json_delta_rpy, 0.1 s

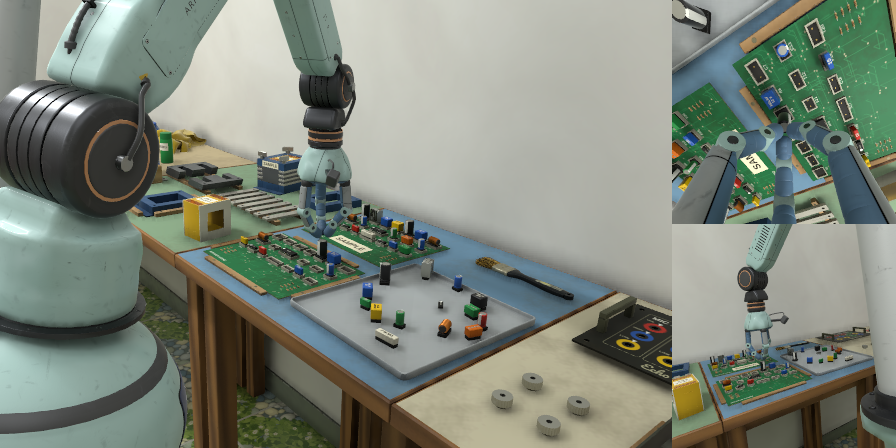R 386 254 63, 0 0 -100, -64 77 0, 5, tips 0 -10 147, 10 6 147, -8 5 147. Base. Camera -108 -641 411, 48 82 -31, 87 -49 3

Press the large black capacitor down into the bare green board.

{"arm": {"position": {"x": -0.1, "y": 0.0, "z": -2.6}, "grip": 0.00, "thumb": {"thumb_x": 0.0, "thumb_y": 1.4, "thumb_z": 0.0}, "index": {"index_x": -1.6, "index_y": -0.6, "index_z": 0.0}}}
